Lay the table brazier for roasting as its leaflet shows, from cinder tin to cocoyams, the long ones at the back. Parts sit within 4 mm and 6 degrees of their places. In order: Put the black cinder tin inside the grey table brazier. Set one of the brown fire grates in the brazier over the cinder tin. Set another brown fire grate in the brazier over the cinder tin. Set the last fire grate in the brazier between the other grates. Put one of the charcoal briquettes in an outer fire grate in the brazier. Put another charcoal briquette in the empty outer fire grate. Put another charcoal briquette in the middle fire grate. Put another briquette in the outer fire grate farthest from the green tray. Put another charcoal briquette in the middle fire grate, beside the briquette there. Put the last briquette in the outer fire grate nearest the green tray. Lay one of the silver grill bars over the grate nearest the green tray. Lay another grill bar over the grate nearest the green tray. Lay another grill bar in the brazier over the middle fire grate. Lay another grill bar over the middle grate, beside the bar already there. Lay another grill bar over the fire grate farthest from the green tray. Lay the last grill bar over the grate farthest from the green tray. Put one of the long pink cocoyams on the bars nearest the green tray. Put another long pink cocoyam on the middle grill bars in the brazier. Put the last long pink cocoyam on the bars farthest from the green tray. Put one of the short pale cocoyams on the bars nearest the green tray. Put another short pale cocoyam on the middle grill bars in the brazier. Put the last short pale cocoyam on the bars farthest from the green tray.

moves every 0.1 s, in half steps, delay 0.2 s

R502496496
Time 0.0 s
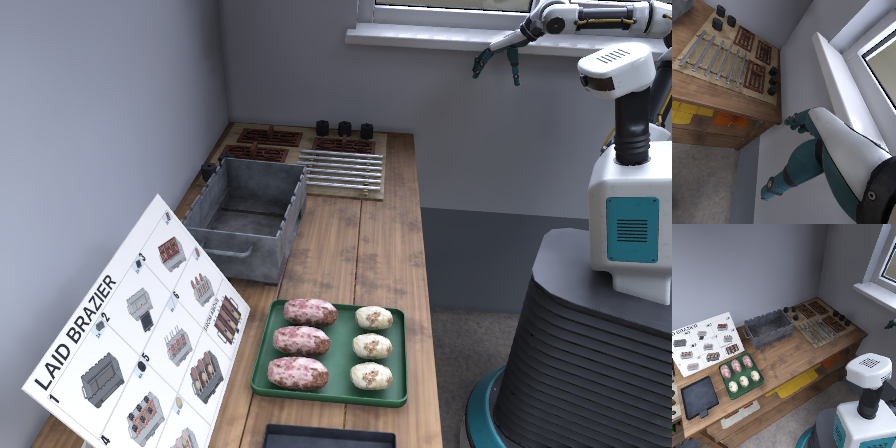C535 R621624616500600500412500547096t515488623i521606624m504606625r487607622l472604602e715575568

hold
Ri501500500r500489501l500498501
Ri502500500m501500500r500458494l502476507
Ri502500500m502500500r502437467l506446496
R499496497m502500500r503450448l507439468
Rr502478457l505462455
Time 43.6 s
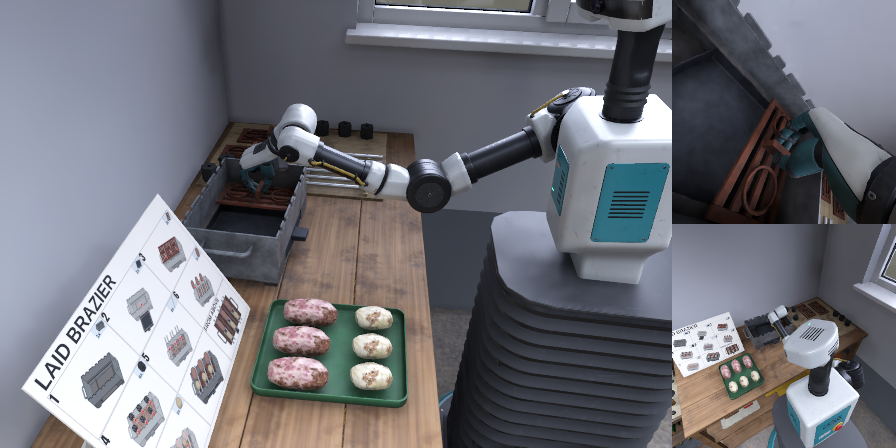C535 R462668529503597526401499515007t515535624i524557625m506557625r489542556l478542550e558645498

Rt501515495i498494498m499493497r500501500
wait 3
R503496499t501511497i500495499m500494498
Rt500504499i500498499m500498499
Rt500499500i500501500m500501500
Rt500497500i500503500m500503500
Rt500495500i500505500m500505500
Rt500495500i500505500m500506500r500498503l501498504
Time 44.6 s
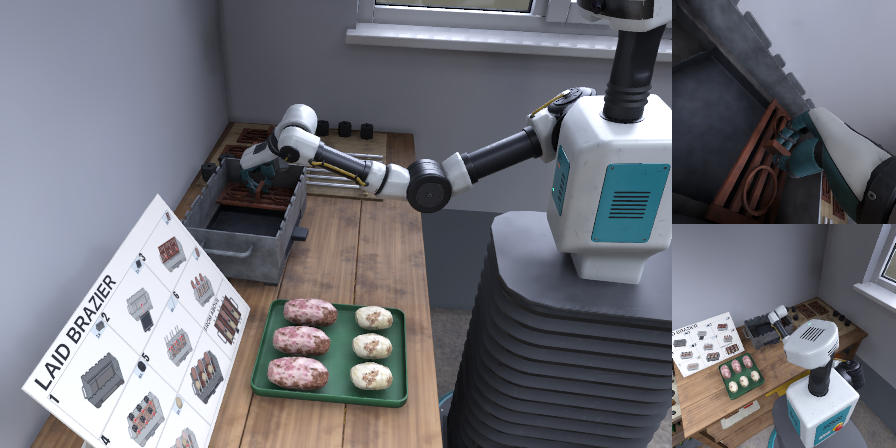C535 R462667529503596526401499515011t515533625i524559625m506559626r490543556l478542550e558645498

Rt500497500r500499503l500499503
R502498496m500502500r500498507l501498506
R502494496t500501500r500500504l500499503
R502484496r500500504
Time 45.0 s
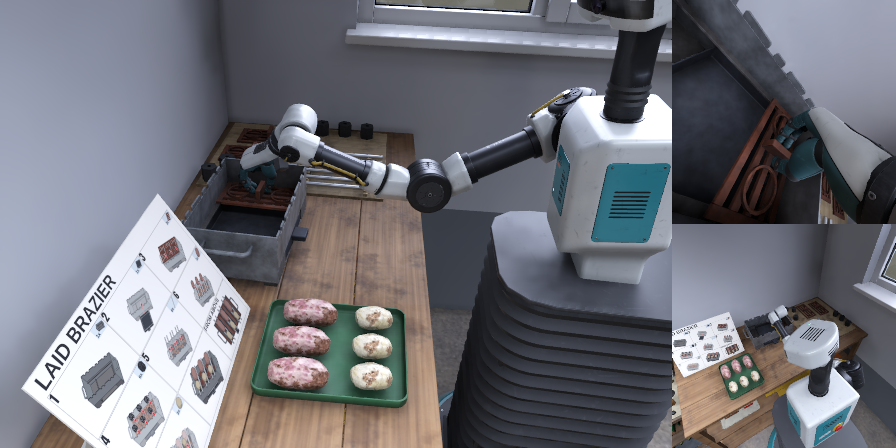C535 R462668529503596526401499515021t515529625i524564625m506565626r490541560l478540554e558645498

R503466497r500500502l500500502
R503442499r500500502
R503422499r500500502
R509414508499502502500l501500502
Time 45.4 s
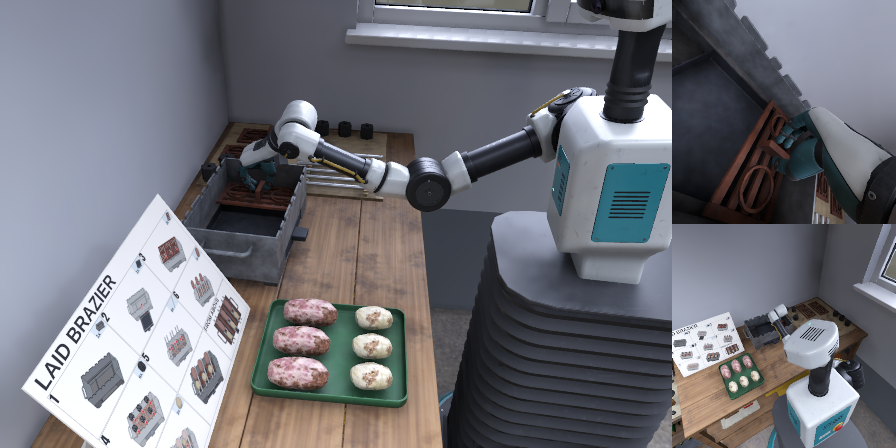C535 R462661529503596526401499515020t515529625i524564625m506565626r490541564l478539558e557643498

R519420521499504502500r500499501
R539434550497510501500
R558446573496514500500
R570458589495516502500
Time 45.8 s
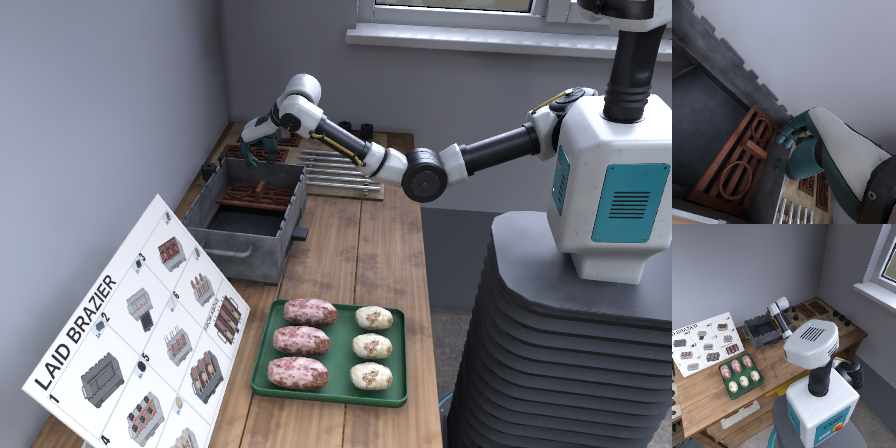C535 R466647535503597525402498519020t515530625i524564625m506565626r490540566l479539559e555639501

R574462591493518501500
R568466584489518504500
R557472570488516503500
R534482543490510502500
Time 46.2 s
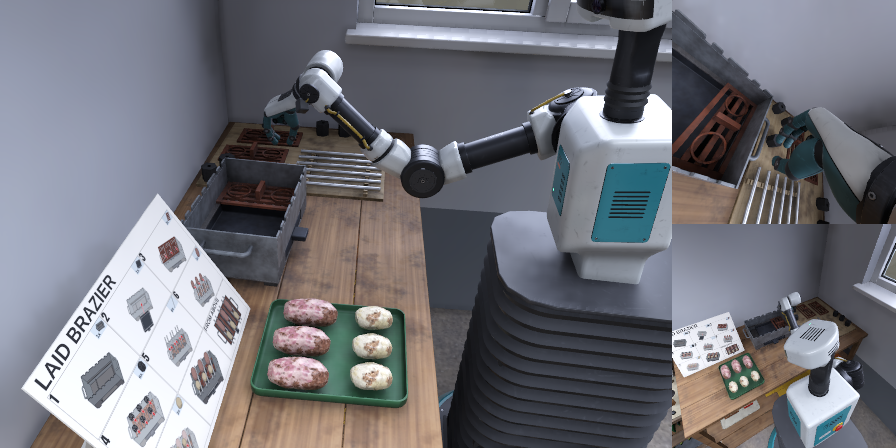C535 R480641552503598519405497530020t515530625i524564625m506565626r490540566l479539559e558643513

R514490517
hold
hold
hold
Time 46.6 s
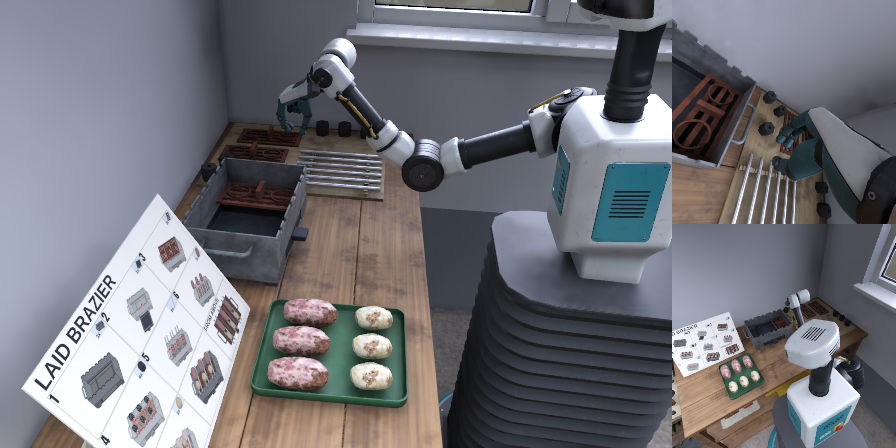C535 R482640556503599515406498533020t515530625i524564625m506565626r490540566l479539559e559643518

B500498503
B498491513
B497482527
B495471541
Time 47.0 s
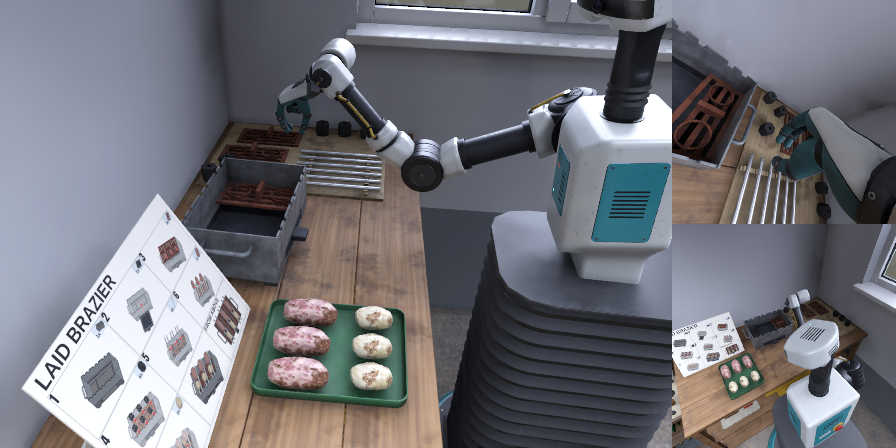C535 R481640554503599516405498532020t515530625i524564625m506565626r490540566l479539559e558643518

B494463552
B493456562
B494451570
B494449574
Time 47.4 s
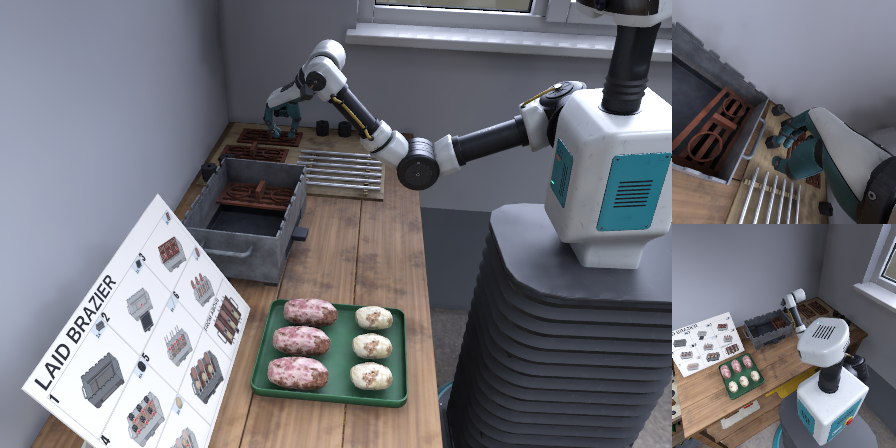C535 R473640546501599516402498518020t515530625i524564625m506565626r490540566l479539559e554643521

B493449574
B493449573
B494453568
B494458561
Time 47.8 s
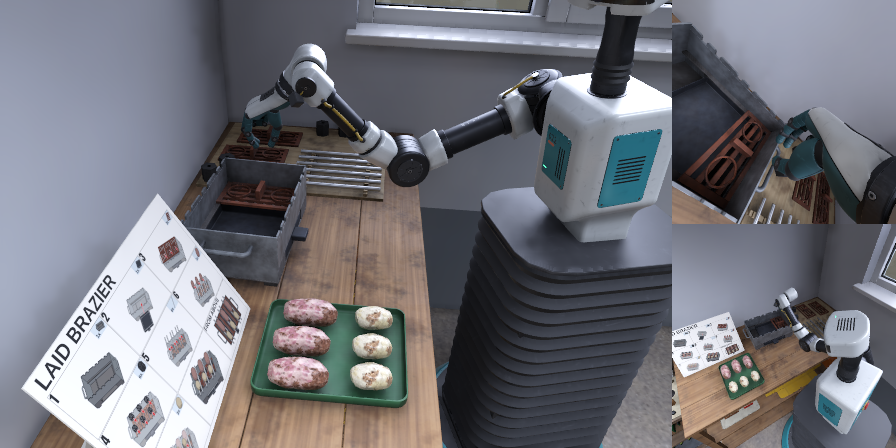C535 R462640529497599516400498495020t515530625i524564625m506565626r490540566l479539559e547643523

B495467549
B496475536
B497485522
hold
